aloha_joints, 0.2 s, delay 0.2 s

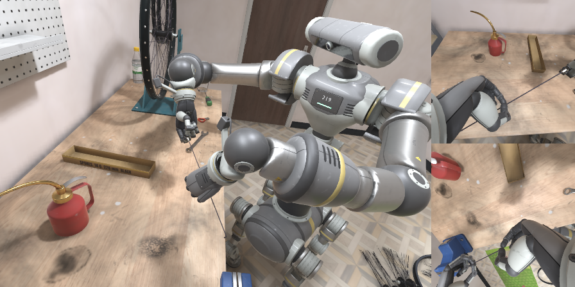R joints 80 63 -56 108 -79 71 -28, 598 -178 1083, 36 90 -25, -9 -24 -97, 0, tips 15 31 90, 16 45 91, 5 36 58, -8 35 51, -18 34 47. L joints 95 16 -70 67 94 -79 39, 644 -54 1045, -59 -32 -74, -79 42 45, 0, tips 14 -33 90, 16 -43 91, 6 -37 57, -8 -34 51, -18 -34 47. Torso joints 223. Camera 938 215 1413, -64 -55 -54, -71 69 13
[1.658, 0.272, -1.214, 1.167, 1.645, -1.386, 0.676, 0.00, 0.014, -0.033, 0.090, 0.016, -0.043, 0.091, 0.006, -0.037, 0.057, -0.008, -0.034, 0.051, -0.018, -0.034, 0.047, 1.404, 1.103, -0.970, 1.892, -1.380, 1.235, -0.485, 0.00, 0.015, 0.031, 0.090, 0.016, 0.045, 0.091, 0.005, 0.036, 0.058, -0.008, 0.035, 0.051, -0.018, 0.034, 0.047, 0.223]

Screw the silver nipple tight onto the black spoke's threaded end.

[1.658, 0.273, -1.213, 1.167, 1.645, -1.387, 0.676, 0.00, 0.014, -0.035, 0.089, 0.016, -0.040, 0.089, 0.005, -0.037, 0.057, -0.008, -0.035, 0.051, -0.018, -0.034, 0.047, 1.410, 0.973, -0.964, 1.557, -0.900, 1.496, -0.080, 0.00, 0.015, 0.032, 0.090, 0.016, 0.043, 0.091, 0.005, 0.036, 0.058, -0.008, 0.035, 0.051, -0.017, 0.034, 0.047, 0.223]
